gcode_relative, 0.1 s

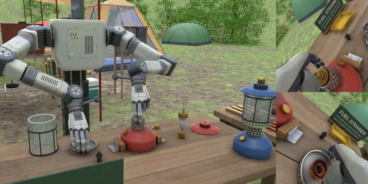R 532 -106 18, 4 0 -100, 100 -5 4, 96, tips 15 -18 120, 22 109 123, 4 107 125, -13 102 122, -28 101 104. L 586 122 127, 5 8 -100, -92 39 -1, 63, tips 14 -7 125, 24 -85 125, 6 -85 126, -10 -43 56, -22 -42 51. Base. Camera 1548 -340 524, -87 42 -26, 43 90 2

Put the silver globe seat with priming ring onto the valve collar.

T1 G91 G1 X0.4 Y0.5 Z10.4
T2 G91 G1 X0.9 Y7.5 Z14.9 A-1.4 B0.6 C0.4 S73.8
T2 M100 (thumb) 0.2 -1.0 0.1
T2 M100 (little) -1.1 -0.7 -0.8
